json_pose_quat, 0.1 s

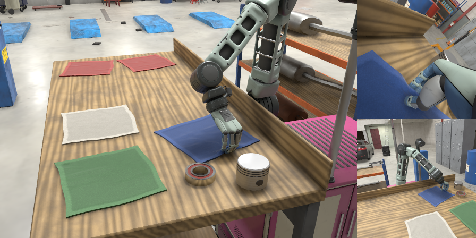R 560 313 894, 0 0 -100, -34 94 0, 11, tips 13 20 105, 18 45 106, 4 43 106, -11 48 102, -24 46 92. Camera 944 1111 1410, -25 -87 -44, -96 28 -1
{"arm": {"position": [0.560, 0.313, 0.894], "rotation": [0.002, -0.171, 0.985, -0.001], "gripper": 0.011, "thumb": [0.013, 0.020, 0.105], "index": [0.018, 0.045, 0.106], "middle": [0.004, 0.043, 0.106], "ring": [-0.011, 0.048, 0.102], "little": [-0.024, 0.046, 0.092]}}

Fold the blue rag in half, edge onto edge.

{"arm": {"position": [0.559, 0.314, 0.890], "rotation": [0.001, -0.171, 0.985, 0.001], "gripper": 0.005, "thumb": [0.013, 0.021, 0.105], "index": [0.018, 0.039, 0.104], "middle": [0.004, 0.038, 0.105], "ring": [-0.011, 0.043, 0.102], "little": [-0.024, 0.041, 0.092]}}
